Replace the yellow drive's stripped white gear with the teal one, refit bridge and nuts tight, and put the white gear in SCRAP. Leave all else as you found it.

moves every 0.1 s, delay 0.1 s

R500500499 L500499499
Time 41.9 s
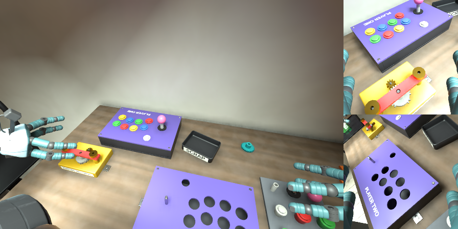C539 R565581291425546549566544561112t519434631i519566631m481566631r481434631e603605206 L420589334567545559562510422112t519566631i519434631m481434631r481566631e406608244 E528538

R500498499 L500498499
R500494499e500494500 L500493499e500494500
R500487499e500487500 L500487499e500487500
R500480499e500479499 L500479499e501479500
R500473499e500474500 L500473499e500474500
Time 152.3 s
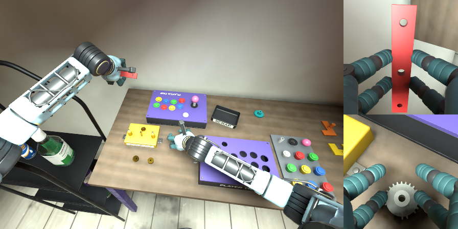C551 R506661347470570565591501541032t519476631i519524631m481524631r481476631e583611265 L448601385501571570488570429016t519517630i519485630m481484630r481516631e407575282 E493550

R500477499
R502469499
R508460501499503500500
R516456503498506500500
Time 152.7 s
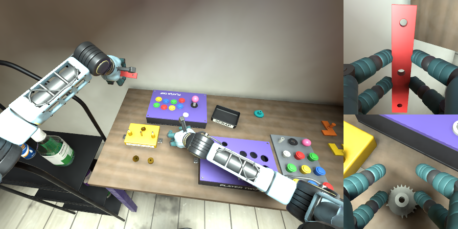C551 R507653347470570565591502541032t519476631i519524631m481524631r481476631e585610266 L448601385501571570488570429016t519517630i519485630m481484630r481516631e407575282 E493550

R533461509497509499500e518487507
R548470513497511499500e525483504
R562482516497513499500e530481499
R569490518497514499500e531481495
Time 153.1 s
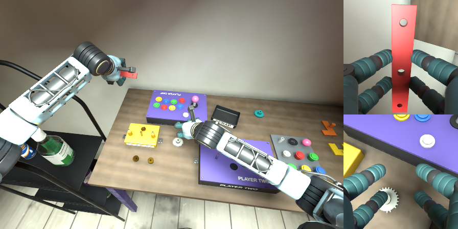C551 R519643351477572565595502531032t519476631i519524631m481524631r481476631e592605267 L448601385501571570488570429016t519517630i519485630m481484630r481516631e407575282 E493550

R572496518498514499500e530481493
R572498519498514499500e528481493
R573499519499514498500e525481492
R573499519499515498500e522481493
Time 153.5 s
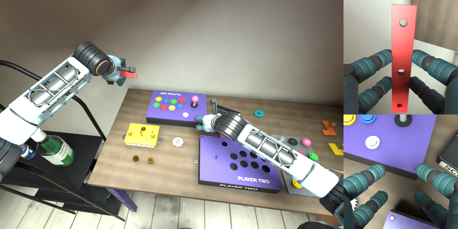C551 R542642357488574566599502516032t519476631i519524631m481524631r481476631e602599265 L448600385501571570488570429016t519517630i519485630m481484630r481516631e406575282 E493550

R573499518500515498500e520482493
R573499518500515499500e518483494
R573499518500515499500e516484495
R572499517500515499500e513485497 Li500522489
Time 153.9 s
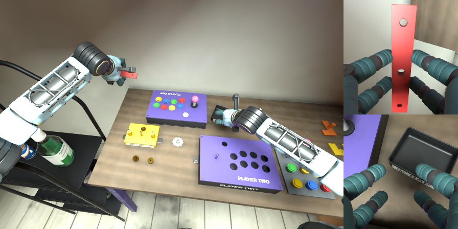C551 R565642363499575567600501500032t519476631i519524631m481524631r481476631e608593262 L448601385501571570488570429016t519517630i519485630m481484630r481516631e406575282 E493550

R572500517501515499500e510488498
R572501517502515499500e507490499
R569503516502515498500e504494501
R565505515503515498500e501497503
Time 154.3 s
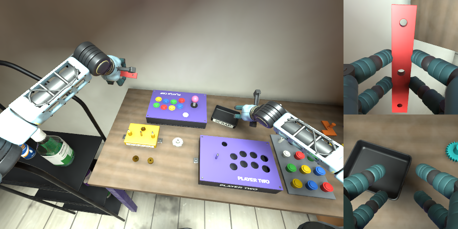C551 R588643368510574567599500485032t519476631i519524631m481524631r481476631e611589261 L448601385501571570488570429016t519517630i519485630m481484630r481516631e406575282 E493550

R557506513503514498500
R549507511503514499500
R539506508503513499500
R530505506503512499500
